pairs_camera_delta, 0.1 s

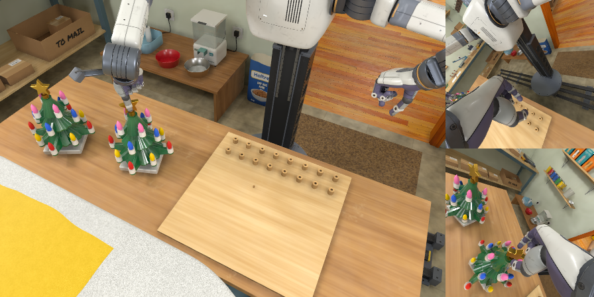R -265 -131 918, 0 66 75, -30 -72 63, 16, tips 15 25 125, 15 69 125, 7 43 71, -10 40 63, -22 39 56. L 414 -106 821, 0 67 74, 42 67 -61, 10, tips 15 -29 124, 15 -65 125, 6 -43 74, -10 -40 66, -22 -39 60. Base. Camera 843, 0 -67 -74

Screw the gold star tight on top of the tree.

R: position x=+7 y=-24 z=-18 rotation rx=-0.1 ry=+0.0 rz=+0.0 grip=-1 thumb thumb_x=+0 thumb_y=+0 thumb_z=+0 index index_x=+1 index_y=+0 index_z=+0 middle middle_x=+0 middle_y=+1 middle_z=+2 ring ring_x=+0 ring_y=+0 ring_z=+2 little little_x=+1 little_y=-2 little_z=+2 | L: position x=+0 y=+0 z=+0 grip=-1 thumb thumb_x=+0 thumb_y=+0 thumb_z=+0 index index_x=+0 index_y=+1 index_z=+0 middle middle_x=+0 middle_y=+0 middle_z=+0 ring ring_x=+0 ring_y=+0 ring_z=+0 little little_x=+0 little_y=-1 little_z=+0 | base forward=+0 left=+0 turn_left=+0.0
